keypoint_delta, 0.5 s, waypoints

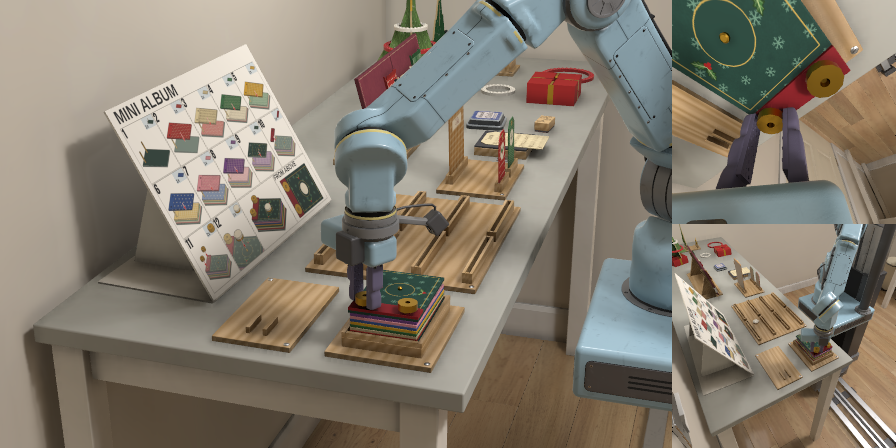R 31 614 1264, 0 100 0, 61 0 -79, 23. Camera 683, -1 38 93, 100 2 0

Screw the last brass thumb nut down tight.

R489501498541500499459500499
